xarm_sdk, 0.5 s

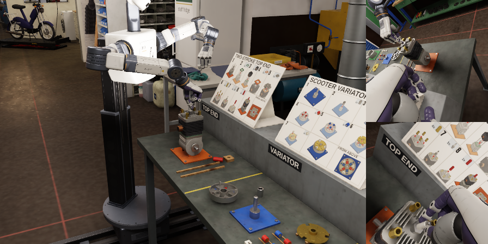R 511 -255 247, 0 -1 -100, 48 87 -1, 0, tips 7 44 121, 20 53 126, 6 44 63, -10 41 57, -22 41 52. L 397 154 322, -1 0 -100, -7 100 0, 15, tips 17 -26 106, 17 -68 107, 7 -43 74, -10 -40 66, -22 -40 59. Base. Camera 1150 -1701 787, -40 84 -36, 91 43 -1
right.set_servo_cartesian([510.8, -255.1, 246.9, -179.3, 0.1, 151.0])
right.set_gripper_position(0)
right.move_thumb(7.3, 43.6, 121.3)
right.move_index(20.1, 52.6, 126.0)
right.move_middle(6.2, 44.3, 63.5)
right.move_ring(-9.7, 41.0, 56.9)
right.move_little(-21.6, 41.2, 51.8)
left.set_servo_cartesian([397.2, 153.5, 321.7, -179.9, -0.4, -175.8])
left.set_gripper_position(130)
left.move_thumb(16.6, -26.1, 106.3)
left.move_index(17.1, -68.2, 107.3)
left.move_middle(6.5, -43.3, 73.9)
left.move_ring(-9.5, -40.0, 66.1)
left.move_little(-21.6, -39.5, 59.2)
base.move(0.0, 0.0, 0.0)

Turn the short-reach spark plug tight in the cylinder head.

right.set_servo_cartesian([509.4, -255.6, 247.8, -180.1, 0.1, 107.1])
right.move_thumb(16.2, 53.5, 118.1)
right.move_index(19.5, 34.2, 117.7)
right.move_middle(6.2, 45.1, 62.9)
right.move_ring(-10.1, 43.4, 55.5)
right.move_little(-21.5, 41.9, 51.1)
left.set_servo_cartesian([396.5, 153.1, 321.7, -180.0, -0.3, -175.8])
left.set_gripper_position(129)
left.move_thumb(16.6, -25.9, 106.3)
left.move_index(16.8, -68.2, 107.2)
left.move_middle(6.5, -43.4, 73.7)
left.move_ring(-9.6, -40.1, 66.1)
left.move_little(-21.4, -39.5, 58.8)
